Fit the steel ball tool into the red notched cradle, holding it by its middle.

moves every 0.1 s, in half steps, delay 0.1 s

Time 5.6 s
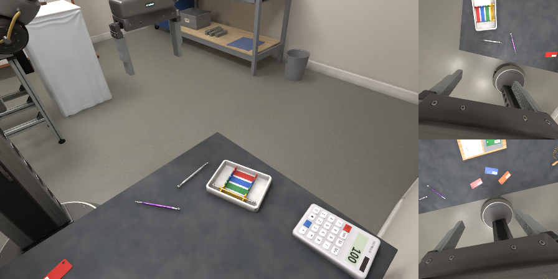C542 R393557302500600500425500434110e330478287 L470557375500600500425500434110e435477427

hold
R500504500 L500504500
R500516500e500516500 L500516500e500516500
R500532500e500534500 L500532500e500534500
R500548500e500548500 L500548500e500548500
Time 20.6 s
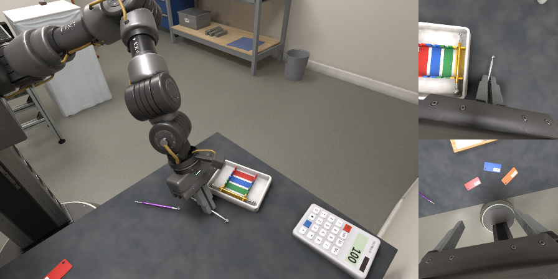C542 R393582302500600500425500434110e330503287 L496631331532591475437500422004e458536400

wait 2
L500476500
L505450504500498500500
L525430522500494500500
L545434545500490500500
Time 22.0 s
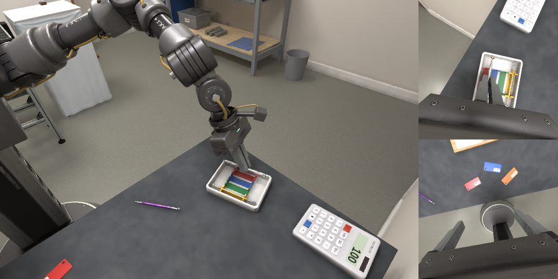C542 R393582302500600500425500434110e330503287 L520622355535591479449500414004e458535414

L500502500
hold
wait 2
L500508500
L498516501
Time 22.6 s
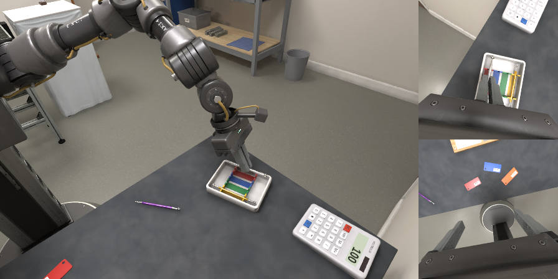C542 R393582302500600500425500434110e330503287 L521623355535591479449500414004e458536414

L498522501
L499520498
L500516500
L501512502
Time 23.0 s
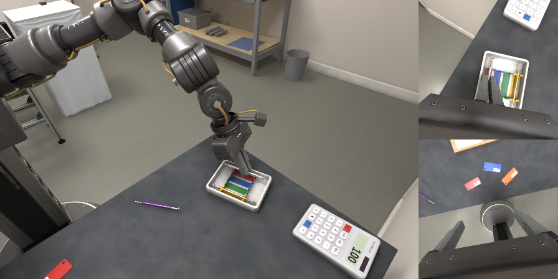C542 R393582302500600500425500434110e330503287 L520626355535591479449500414004e459538414

L501512502
L500516500
hold
L498508501
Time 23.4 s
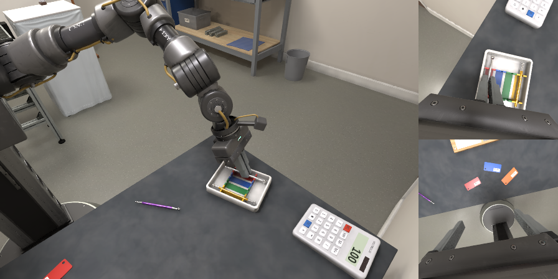C542 R393582302500600500425500434110e330503287 L521629356536591479449500414004e459539414

hold
hold
L498508501501500502510
L498508501501500502505
hold
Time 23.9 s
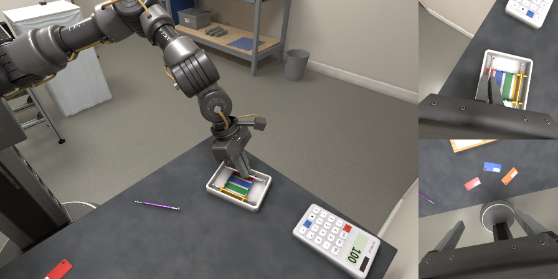C542 R393582303500600500425500434110e330503287 L521629356536591479449500414005e459539414

hold
L500484500
L499458498
L493432500500500500540
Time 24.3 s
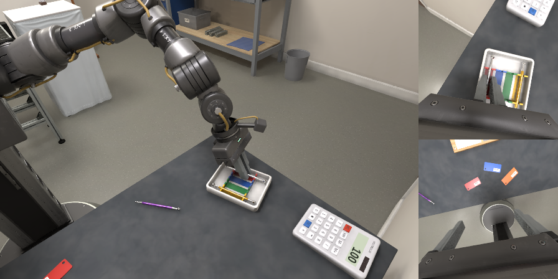C542 R393582302500600500425500434110e330503287 L521629356535591480449500414009e459540413

L480414506500500500540
L466408513500500500540
L453414517500500500540
L452430518500500500535
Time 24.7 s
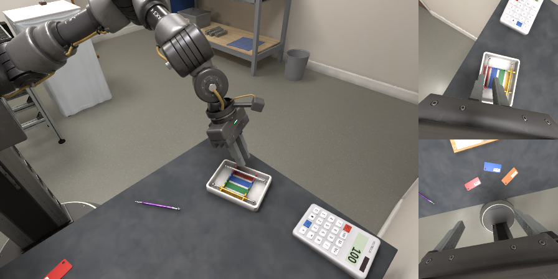C542 R393582302500600500425500434110e330503287 L516612357535591479449500414033e455529420

L460450515
L472472509
L486488505
hold
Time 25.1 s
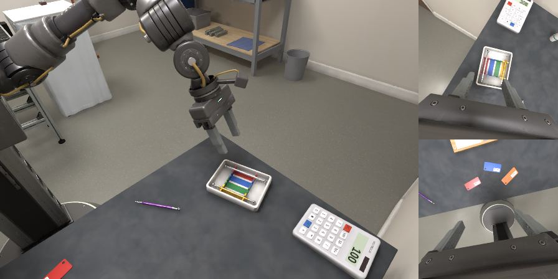C542 R393582303500600500425500434110e330503287 L509603360536591479449500414061e452525425

hold
hold
hold
hold
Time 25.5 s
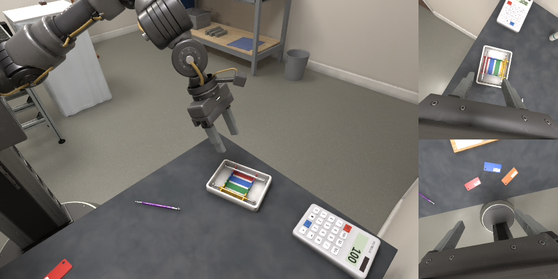C542 R393582302500600500425500434110e330503287 L509603360535591479449500414061e452525425

hold
hold
hold
hold
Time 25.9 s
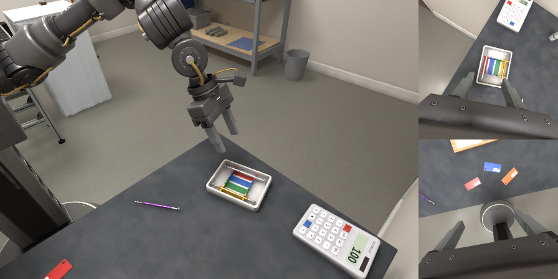C542 R393582302500600500425500434110e330503287 L509603360535591479449500414061e452525425

done
